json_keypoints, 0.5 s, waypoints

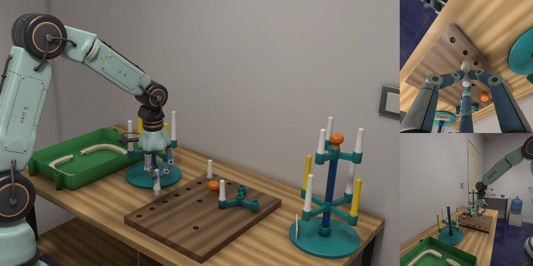R 340 -237 145, 5 -3 -100, 99 -12 5, 8, tips 0 -12 145, 10 6 146, -11 6 146. Base. Camera -902 -734 821, 89 26 -38, 29 -96 2
{"arm": {"points": [333.9, -233.4, 264.6, 325.6, -235.4, 144.0, 353.8, -238.7, 145.5], "thumb": [0.0, -12.2, 145.4], "index": [10.2, 5.9, 146.1], "middle": [-10.9, 6.4, 146.3]}, "base": [0.0, 0.0, 0.000]}

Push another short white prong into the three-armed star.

{"arm": {"points": [360.1, -331.4, 316.9, 345.9, -330.7, 196.0, 386.2, -336.5, 198.1], "thumb": [0.0, 10.6, 130.6], "index": [-19.6, -11.1, 121.3], "middle": [18.9, -10.8, 121.5]}, "base": [0.2, 0.0, 0.000]}
